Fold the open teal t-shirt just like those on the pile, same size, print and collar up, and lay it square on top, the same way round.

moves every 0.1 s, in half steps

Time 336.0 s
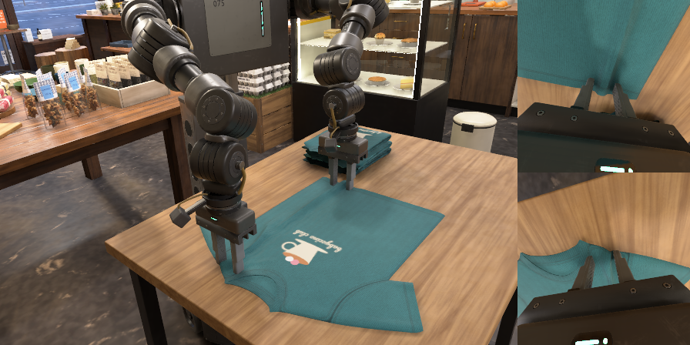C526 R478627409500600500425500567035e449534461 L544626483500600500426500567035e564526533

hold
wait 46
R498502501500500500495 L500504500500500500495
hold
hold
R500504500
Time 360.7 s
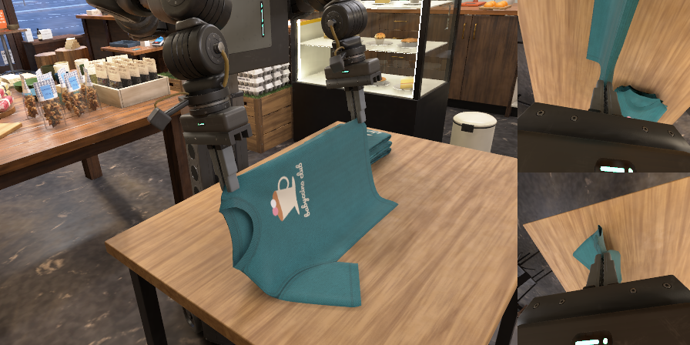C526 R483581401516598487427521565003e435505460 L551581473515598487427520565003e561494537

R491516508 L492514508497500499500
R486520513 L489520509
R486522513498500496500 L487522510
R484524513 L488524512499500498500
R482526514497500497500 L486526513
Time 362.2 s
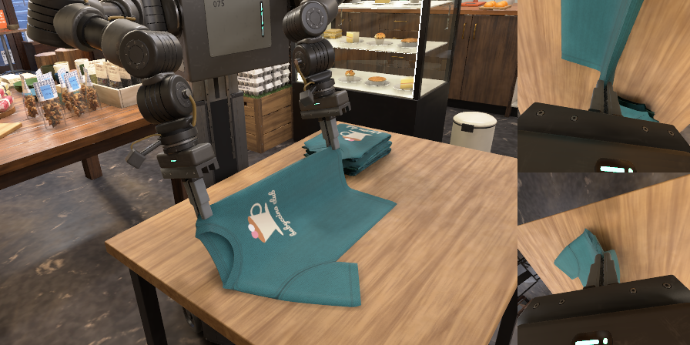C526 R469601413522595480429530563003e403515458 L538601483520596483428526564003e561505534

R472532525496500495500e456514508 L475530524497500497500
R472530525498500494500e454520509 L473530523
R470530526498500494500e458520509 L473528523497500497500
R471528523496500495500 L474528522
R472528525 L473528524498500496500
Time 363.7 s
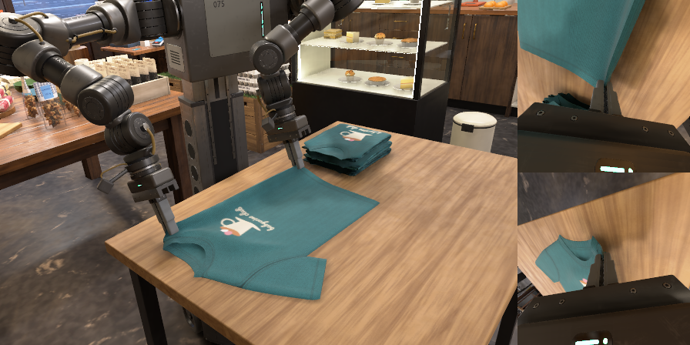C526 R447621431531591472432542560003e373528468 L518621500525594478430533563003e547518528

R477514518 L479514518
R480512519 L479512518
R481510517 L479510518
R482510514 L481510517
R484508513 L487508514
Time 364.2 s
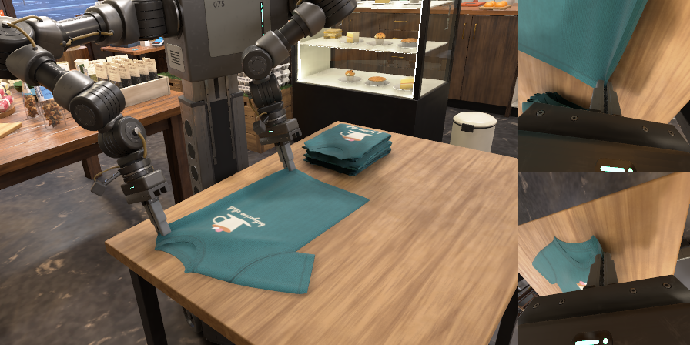C526 R442624436532591472433542560003e368529472 L513624505525594478430534563003e542521527

R491504508 L492506508
R497502503 L497502503
hold
hold
hold
R498498501500500500510 L499500503500500500510
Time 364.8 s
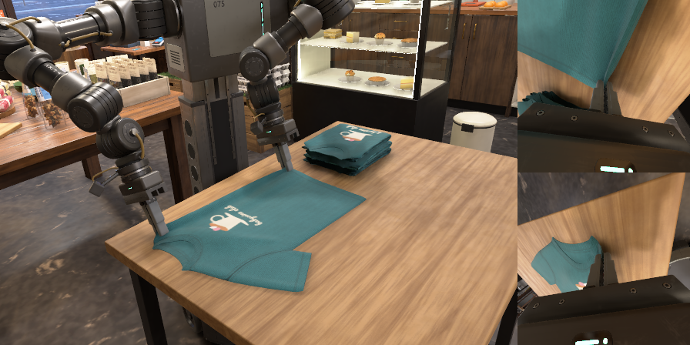C526 R440625437532591472432542560003e367530472 L512624506525594478430534563003e541522527

R497496503500500500517 L497498503500500500517
R497494503 L497496503
R497494503500500500515 L497494503500500500517
R497494503
R497494503500500500510 L497496503500500500510
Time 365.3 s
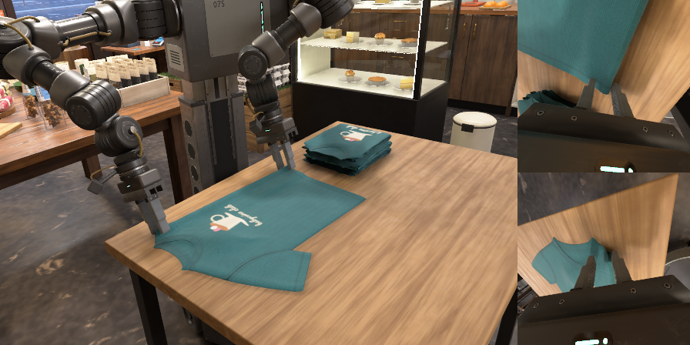C526 R439624437531591472432542560030e366529473 L511624506525594478430534563030e541521527

R497494503 L497496503
R499494503 L497496503
L498496501
hold
R500492500501500502500e503490497 L500492500
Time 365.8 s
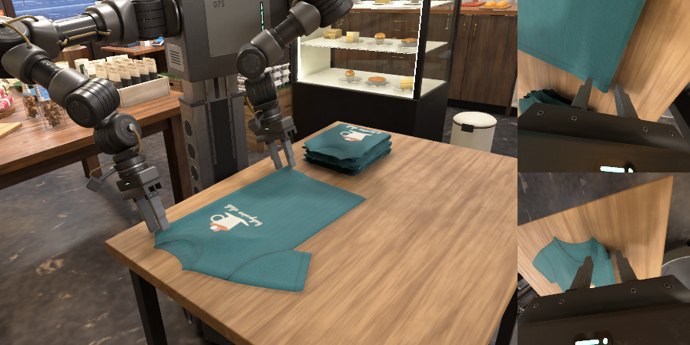C526 R439623438532591472433542560040e365529474 L510623507525594478430534563040e540521527

R498484501503500503503e503486497 L500484500501500502504
R499476503504500505500e507482495 L501476502502500504500
R501474502504500505505 L501472502503500503504
R503472501504500505500 L501472502503500503500
R500472500505500507503 L500472500504500505500
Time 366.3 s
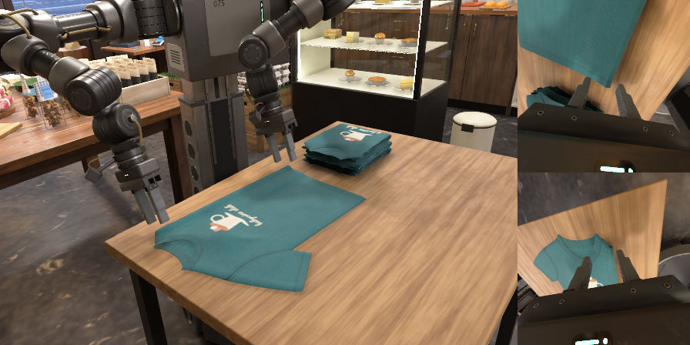C526 R439617438529592475431538562045e366525473 L510617507523595479429531563046e542516528

R499472498505500507500 L500472500504500505500
R500474500505500507500 L500474500504500505500
R500484500 L500484500
L500492500501500502503
hold
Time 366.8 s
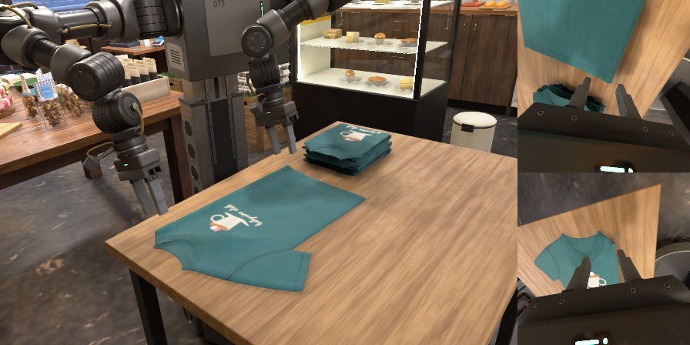C526 R439612438525594478430534563048e368523472 L510612507521596482428527564046e546512529

hold
hold
hold
R501498502
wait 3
R502494499503500503503 L502494499501500502500
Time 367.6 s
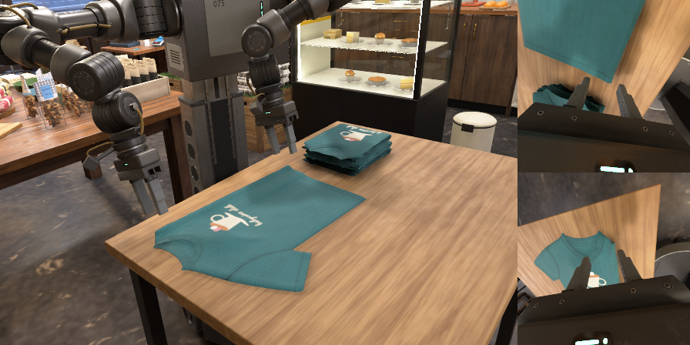C526 R439612438525594478430533563048e368523472 L510612507520596482428527564049e546512529

R504486498507500506500 L504486498504500505500
R508482492508502509500 L507484495507502506500
R511484489508504509500 L511486489508502508500
R517486484508504509500 L516486482508502508500
R523486477508502509500 L523486477506504508500
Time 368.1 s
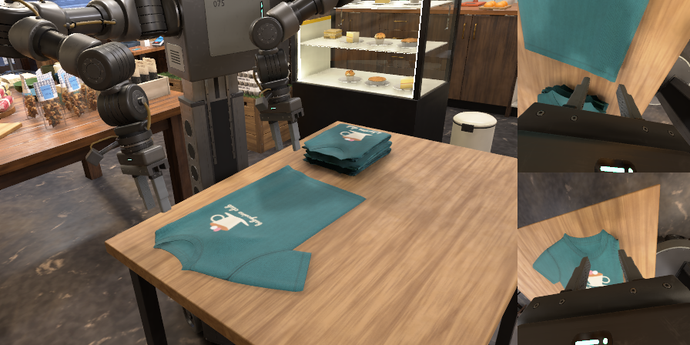C526 R441608435518597484429524566051e375519468 L513608504515598487428519567049e551510530

R529488470508502509500 L529488470506504508500
R535488465508502509500 L535490465508502508500
R538490462508502509500 L542490460508502508500
R542492456508502509500 L542490456508502508500
R545492453508504509500 L543492453505502507500
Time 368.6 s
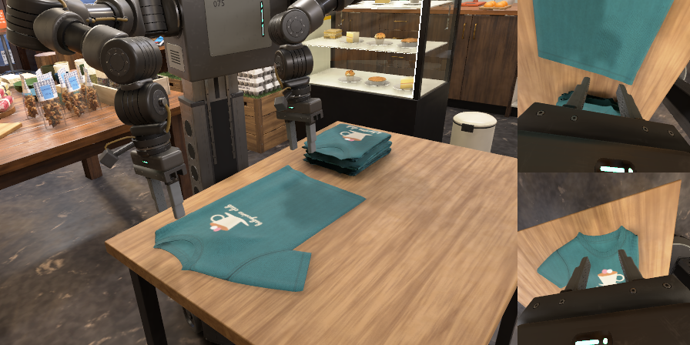C526 R451606426509599492429512569051e393516461 L522606494507600493429510569049e559509533

R547492452506504508500e592486480 L547494452505502507500
R547494452506502508500 L547494452505504507500
R545494453506502508500 L547496452505502507500
R544496455505502507500 L544496455504502505500
R542498456505502507500 L543498458504502505500
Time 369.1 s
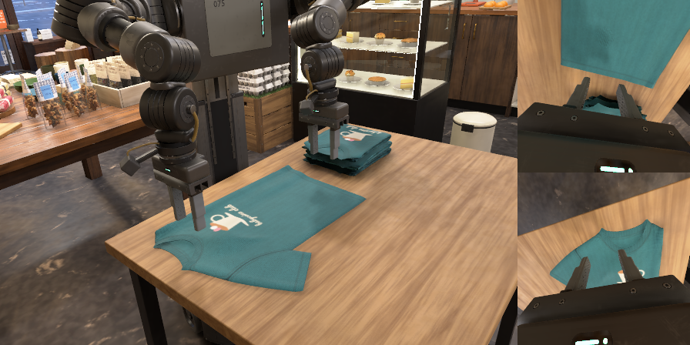C526 R461605415503600497430504571051e417515457 L533605483502600498430503571049e561510533

R537500460504502505500 L537498460504502505500
R533498466504502505500 L533500466
R521498478 L519500479501500502500
hold
hold
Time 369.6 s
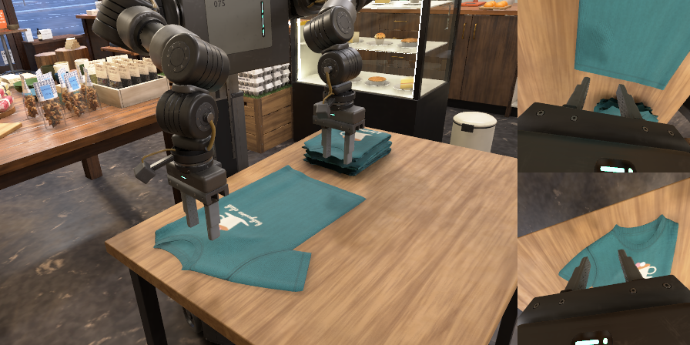C526 R468605408500600501430499572051e436518458 L539605476500600500430500571049e558512532

hold
hold
R500508500 L502508499
R501518502 L503518501
R501528502 L501528502
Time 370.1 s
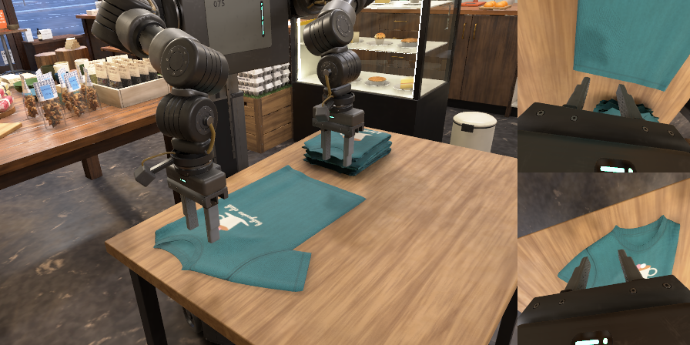C526 R468607408500600500430500572051e435519458 L539607477500600500430500572049e558513531

R500532500 L500532500
R500536500 L500536500
R500538500 L500538500
R501538502 L500538500500502500500
R501538502 L498538501
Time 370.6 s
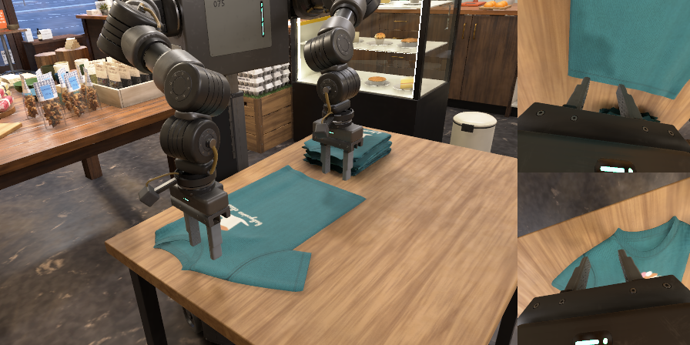C526 R468615408500600500430500572051e437525457 L539615477500600500430500572049e557520531

R499536503 L500534500
R500534500 L500532500
R500528500 L500528500
R500524500 L501524502
R500518500 L501518502
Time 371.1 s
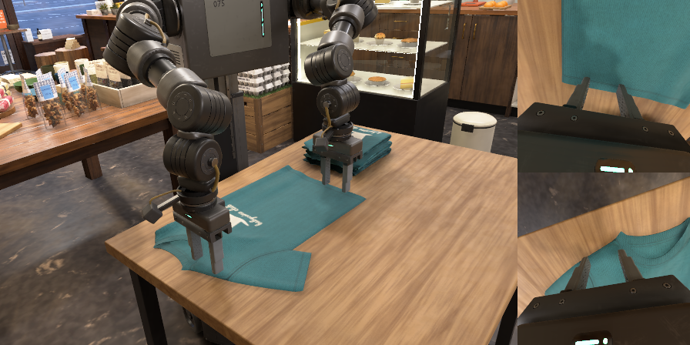C526 R468624408500600500430500572051e438531458 L539624477500600500431500572049e556526530

R501512502 L500512500
R500508500 L500510500
R500508500 L500510500e500518500
R500510500 L500510500
R501510502 L501508502
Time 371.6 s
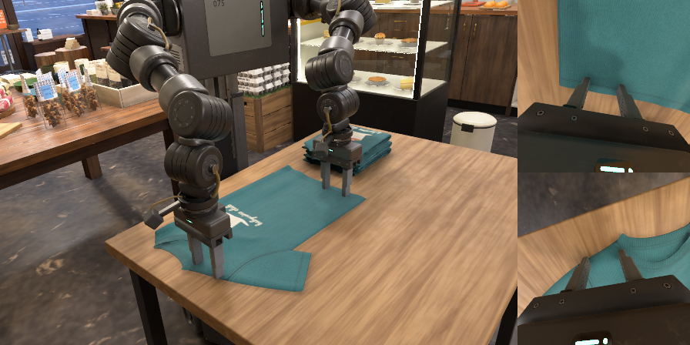C526 R468626408500600500430500572051e439533458 L539626476500600500431500572049e556529530

R501506502500500500497 L501506502
R500504500500500500496
R500504500500500500509 L500504500
hold
hold
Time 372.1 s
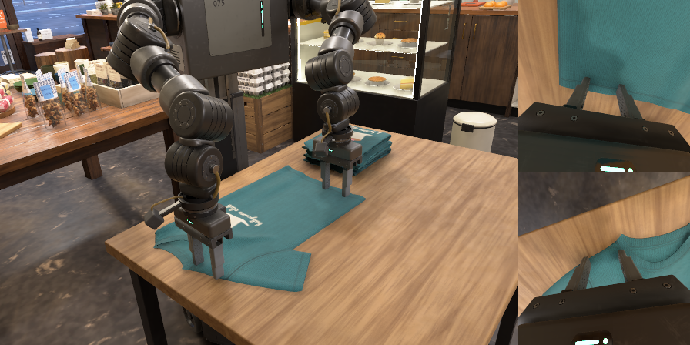C526 R468627408500600500430500572050e440533458 L539626477500600500431500572049e556529530

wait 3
R498504501500500500496 L499504503500500500497
R496504502500500500490 L497504503500500500492
R495504504 L495504504
R495504504500500500496 L494504507502500499490
R495504504 L496504506502500499496
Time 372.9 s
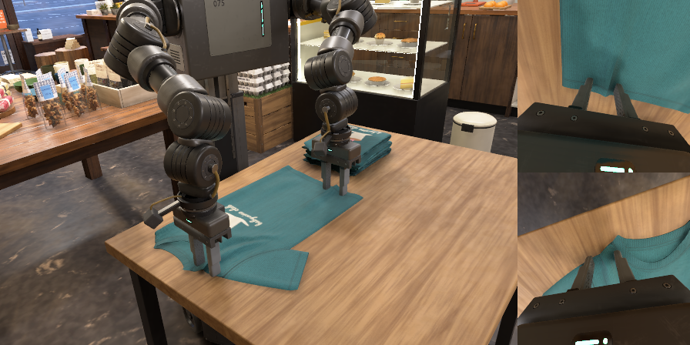C526 R467627409500600500430500572037e438533458 L539626477500600499431500572039e556529530

R495504504500500500495 L495504504500500500493
R495504504 L495504504
R495504504500500500496 L495504504500500500496
R495504504 L496504506
R495504504500500500495 L496504506503500501495
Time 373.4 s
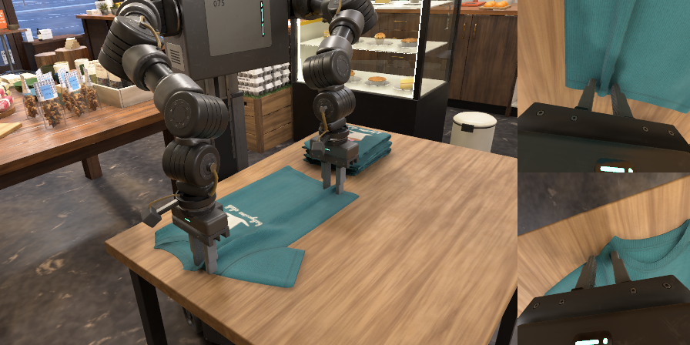C526 R466627410500600500430500572028e436532457 L538626478500600499431501572028e557529530

R495504504 L496504506
R495504504500500500496 L495504504500500500496
R493504505 L493504505500500500500
R495504504500502500496 L493504505500500500495
R495504504 L494504507
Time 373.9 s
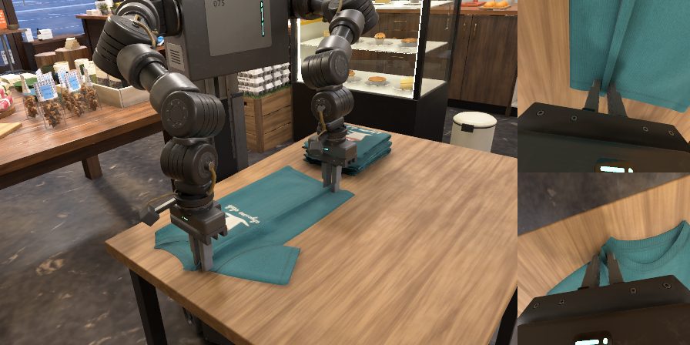C526 R465627411500600500431500572014e433531457 L537626479500600500431500572014e557529530

R495504504500500500493 L496504506501500502493
R493504505500500500493 L496504506501500502493
R495504504500500500495 L496504506
R493504505
L497504503
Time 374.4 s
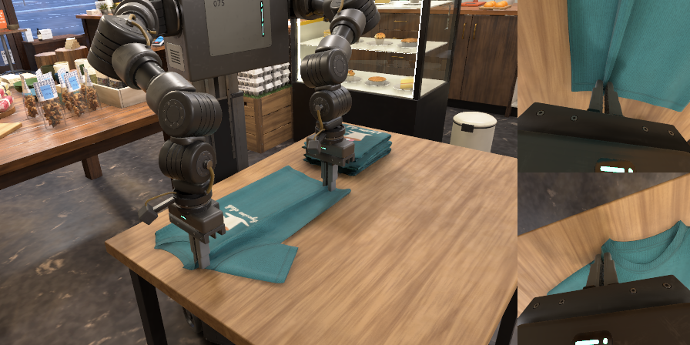C526 R464627412500600499431500572004e430531457 L536626480500600499431500572005e558528531

L497504503
hold
hold
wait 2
R496490502 L499492503
R496476502503500501500 L497478503503500501500
